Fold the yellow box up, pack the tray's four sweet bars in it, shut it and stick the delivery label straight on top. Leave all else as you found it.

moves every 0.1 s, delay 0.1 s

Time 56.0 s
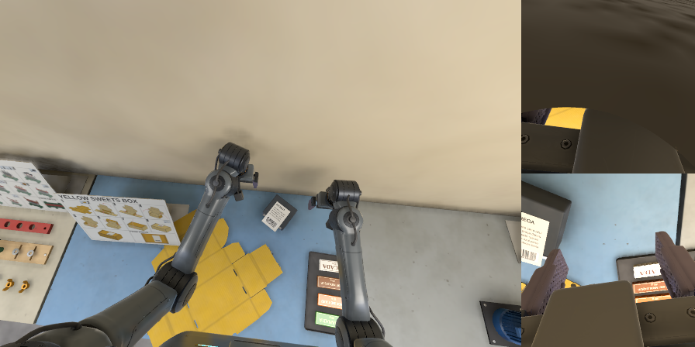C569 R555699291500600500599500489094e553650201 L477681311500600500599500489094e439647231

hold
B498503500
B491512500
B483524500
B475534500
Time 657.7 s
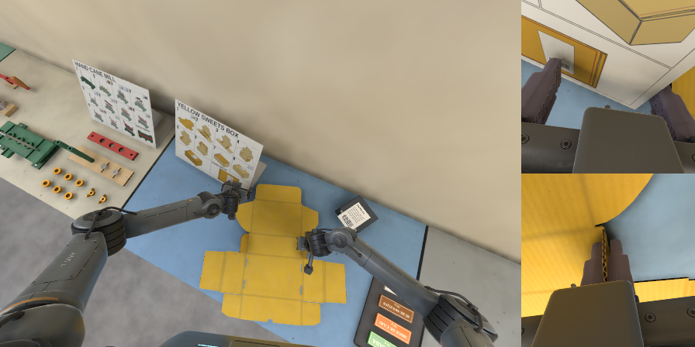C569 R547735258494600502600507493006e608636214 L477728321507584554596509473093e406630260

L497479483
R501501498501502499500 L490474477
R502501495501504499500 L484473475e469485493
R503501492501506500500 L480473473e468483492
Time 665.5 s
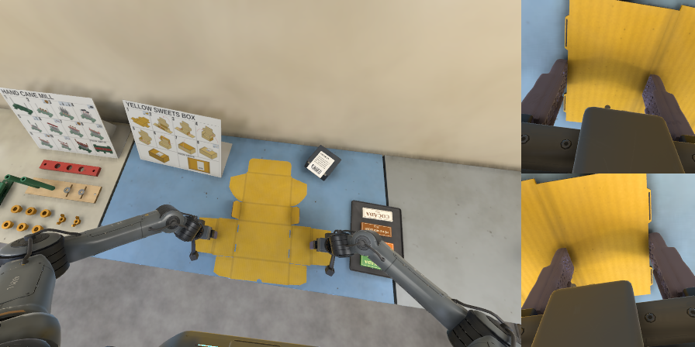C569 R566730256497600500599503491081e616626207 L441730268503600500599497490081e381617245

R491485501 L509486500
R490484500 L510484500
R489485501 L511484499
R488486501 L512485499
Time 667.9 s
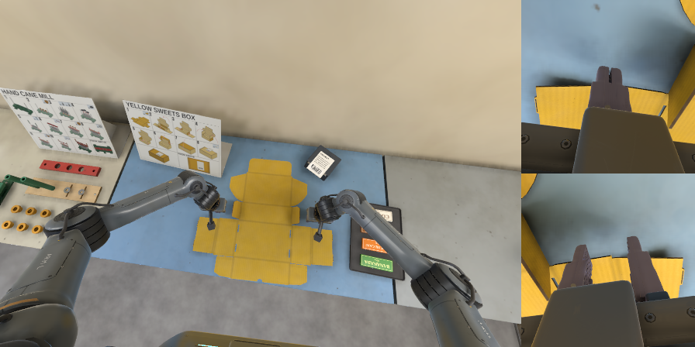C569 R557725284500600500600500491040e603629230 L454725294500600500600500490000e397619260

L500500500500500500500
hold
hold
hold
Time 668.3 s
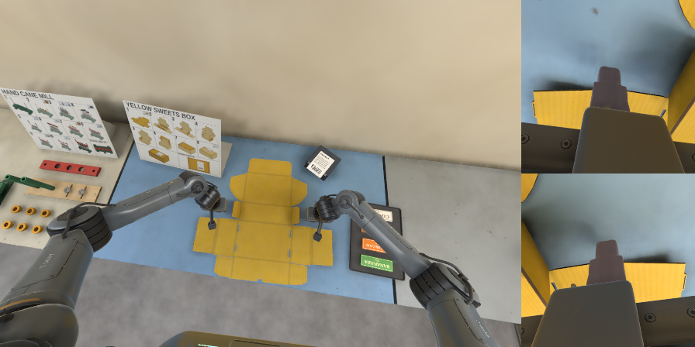C569 R557725284500600500600500491000e603629230 L454725294500600500600500490000e398620260

hold
hold
R499500500
R499499500
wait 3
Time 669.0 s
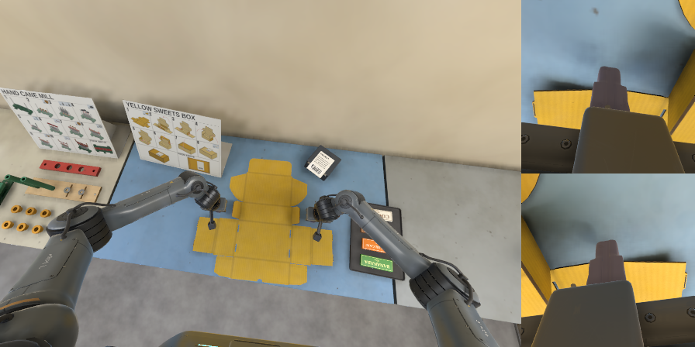C569 R557725284500600500600500491000e603629230 L454725294500600500600500490000e398620260

R494499501500500508500 L507499498499500492500
R487497501501500515500 L514497497498500484500
R484494501502500519500 L516494498498499481500
R483493502502500520500 L518492499498499480500
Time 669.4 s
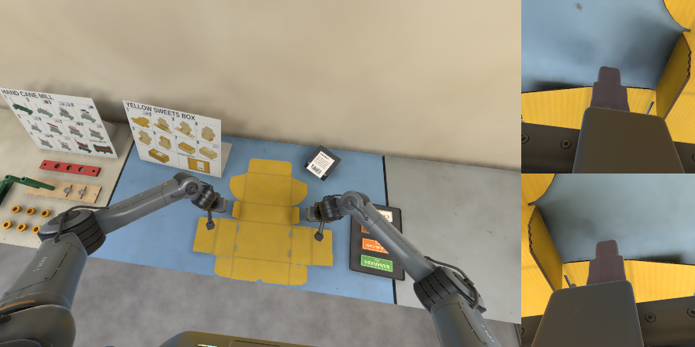C569 R553724284485599501598515491000e604629228 L458724293515599498598485491000e395619258

R481491503502500520500 L520492498498500480500e488497492
R479491502502500518500 L521491498499500482500
R478491502502500511500 L521490498500500489500
R477492502 L523491497
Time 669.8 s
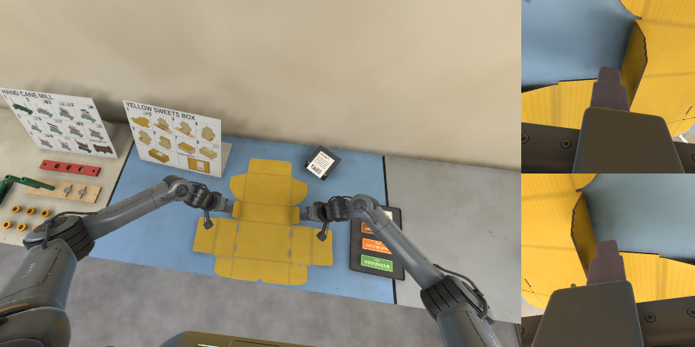C569 R546721285461592503592539491000e607628224 L466721293539592497592461492000e390618254

R476494503 L525495498
R476499503 L524499498
R477503502e488504509 L523504498
R477507502 L522507498
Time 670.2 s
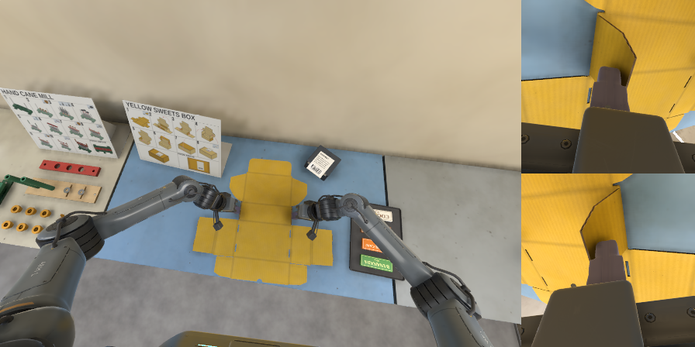C569 R534719286458591504590542492000e603631225 L477719291542591497590458492000e394621255

R481511502 L520511498
R483513501 L516513498
R487514501 L513514498
R490513501 L510513498
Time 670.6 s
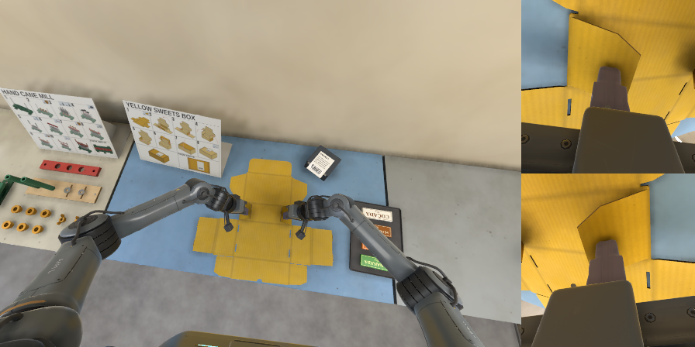C569 R526724287458591504590542492000e597633228 L486724291542591497590458492000e401625256

R494509501 L506510499
R497505500 L503506500
R499503500
R501500500 L499499500
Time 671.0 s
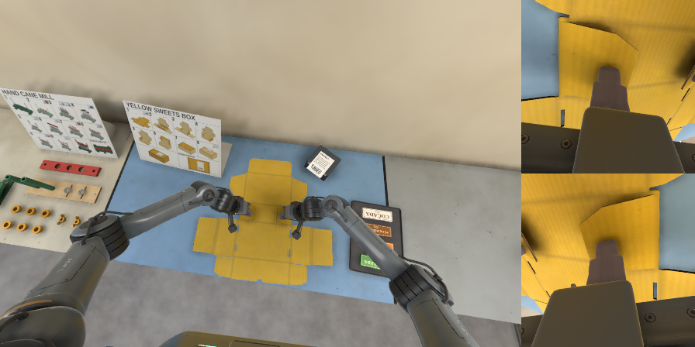C569 R524727287458591504590542492000e593635229 L488728290542591496590458492000e405627256

R505492499 L495492501
R511485499 L489485501
R518482498 L482482502
R524483498 L476483503e477486500
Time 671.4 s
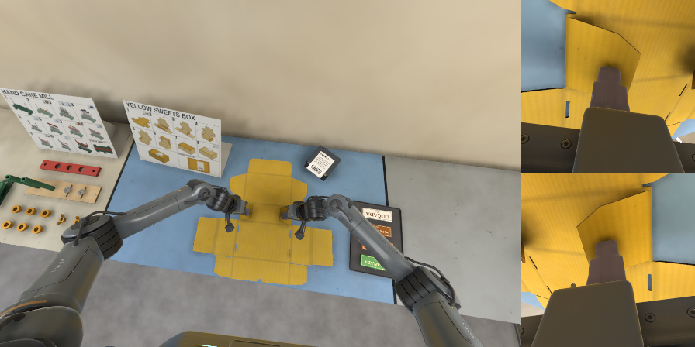C569 R527723287458591504590542492000e596634228 L485723291542591497590458492000e402625256

R528488497 L473488503
R527494497 L473493503
R516498498 L483498501
hold
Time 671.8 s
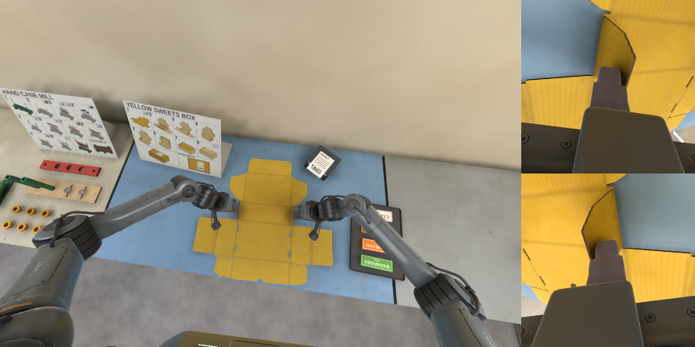C569 R539718286458591504590542491000e605630224 L473719292542591497590458492000e392620255

R500500501 L500500500
R500500500
hold
R501500499 L499500499
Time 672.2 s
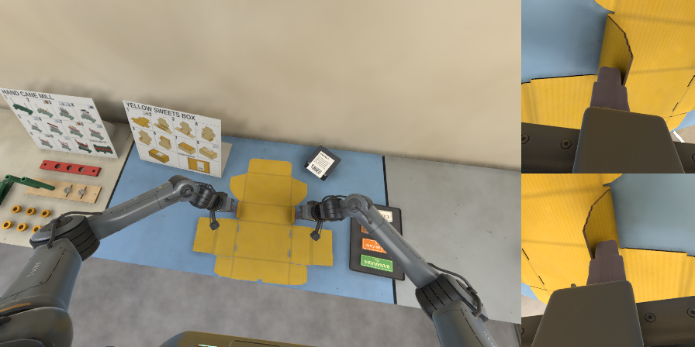C569 R539718286458591504590542492000e605630224 L473719292542591497590458492000e392620254

R512499488499500497500 L486499491500500503500
R527497472499500493500 L468497478500500507500
R528499458499500489500 L464499464500500511500
R519502450499500486500 L472503455501500514500
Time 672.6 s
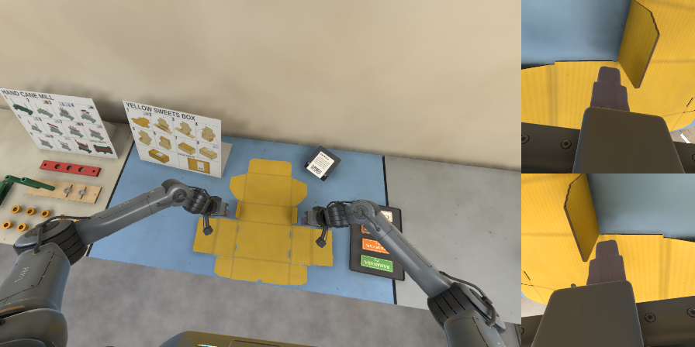C569 R545718280463593504592538491000e610628220 L466718287537593497592463492000e387618252

R510505448498500485500 L480505450502500515500e488498487
R506506447498500486500 L484505448501500514500
R504506447499500486500e505498482 L485505449501500515500
R505506447498500485500 L485506449501500515500
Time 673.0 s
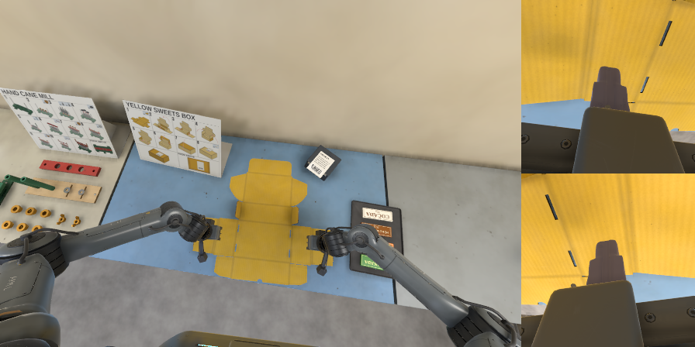C569 R551719255486599501599514491000e616626209 L455719263514599498599486491000e380616245

R504510449499500488500 L487511451501500511500
R501516451499500494500 L488516453501500506500
R501514465 L493513466
R500505487 L497506487
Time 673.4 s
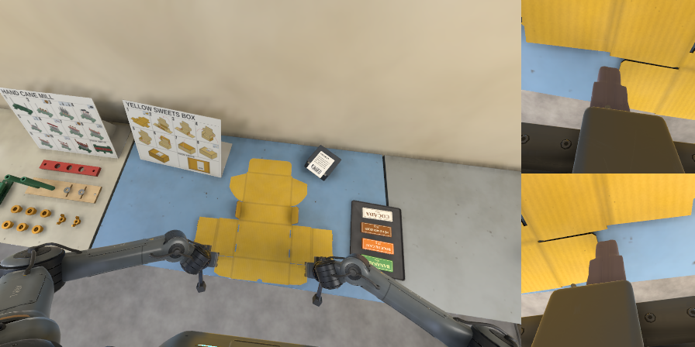C569 R552724235500600500600500490000e617625200 L450724244500600500600500491000e380619238

R500500501
hold
hold
hold
